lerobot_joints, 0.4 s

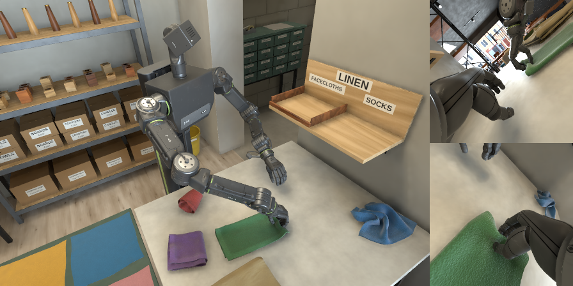R joints 68 20 -91 50 101 -45 -44, 618 -86 14, -4 -8 -100, 44 89 -9, 12, tips 13 29 103, 18 53 104, 3 55 104, -11 51 102, -23 53 92. L joints 18 35 -46 108 3 -35 37, 523 72 58, 42 -22 -88, -78 41 -47, 40, tips 12 -13 105, 18 -65 105, 3 -66 105, -11 -66 102, -23 -68 92. Torso joints 717. Base. Camera 921 -705 907, -57 58 -58, 75 66 -8
{"right_j1.pos": 67.8, "right_j2.pos": 19.6, "right_j3.pos": -90.9, "right_j4.pos": 50.1, "right_j5.pos": 101.4, "right_j6.pos": -44.6, "right_j7.pos": -43.6, "right_grip.pos": 15, "right_thumb_x.pos": 13.0, "right_thumb_y.pos": 29.3, "right_thumb_z.pos": 102.7, "right_index_x.pos": 17.9, "right_index_y.pos": 52.8, "right_index_z.pos": 104.1, "right_middle_x.pos": 3.3, "right_middle_y.pos": 54.5, "right_middle_z.pos": 104.5, "right_ring_x.pos": -10.8, "right_ring_y.pos": 51.3, "right_ring_z.pos": 102.3, "right_little_x.pos": -23.1, "right_little_y.pos": 52.9, "right_little_z.pos": 92.1, "left_j1.pos": 17.7, "left_j2.pos": 34.5, "left_j3.pos": -46.2, "left_j4.pos": 108.1, "left_j5.pos": 3.3, "left_j6.pos": -35.0, "left_j7.pos": 37.3, "left_grip.pos": 49, "left_thumb_x.pos": 12.3, "left_thumb_y.pos": -13.2, "left_thumb_z.pos": 104.7, "left_index_x.pos": 18.1, "left_index_y.pos": -65.4, "left_index_z.pos": 105.4, "left_middle_x.pos": 3.1, "left_middle_y.pos": -65.6, "left_middle_z.pos": 105.2, "left_ring_x.pos": -10.8, "left_ring_y.pos": -65.6, "left_ring_z.pos": 102.3, "left_little_x.pos": -23.4, "left_little_y.pos": -67.8, "left_little_z.pos": 91.8, "t1.pos": 716.9, "forward.pos": 0.0, "left.pos": 0.0, "turn_left.pos": 0.0}

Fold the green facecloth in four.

{"right_j1.pos": 67.5, "right_j2.pos": 20.3, "right_j3.pos": -90.7, "right_j4.pos": 50.5, "right_j5.pos": 101.4, "right_j6.pos": -44.5, "right_j7.pos": -44.0, "right_grip.pos": 1, "right_thumb_x.pos": 13.0, "right_thumb_y.pos": 33.6, "right_thumb_z.pos": 101.6, "right_index_x.pos": 17.4, "right_index_y.pos": 49.2, "right_index_z.pos": 103.9, "right_middle_x.pos": 3.3, "right_middle_y.pos": 53.0, "right_middle_z.pos": 104.4, "right_ring_x.pos": -10.7, "right_ring_y.pos": 50.4, "right_ring_z.pos": 102.2, "right_little_x.pos": -23.1, "right_little_y.pos": 51.8, "right_little_z.pos": 92.2, "left_j1.pos": 17.8, "left_j2.pos": 34.5, "left_j3.pos": -46.3, "left_j4.pos": 108.1, "left_j5.pos": 3.3, "left_j6.pos": -35.0, "left_j7.pos": 37.3, "left_grip.pos": 50, "left_thumb_x.pos": 12.4, "left_thumb_y.pos": -13.3, "left_thumb_z.pos": 104.7, "left_index_x.pos": 18.0, "left_index_y.pos": -64.8, "left_index_z.pos": 105.4, "left_middle_x.pos": 3.1, "left_middle_y.pos": -65.7, "left_middle_z.pos": 105.2, "left_ring_x.pos": -10.8, "left_ring_y.pos": -65.8, "left_ring_z.pos": 102.3, "left_little_x.pos": -23.4, "left_little_y.pos": -67.2, "left_little_z.pos": 91.7, "t1.pos": 716.8, "forward.pos": 0.0, "left.pos": 0.0, "turn_left.pos": 0.0}
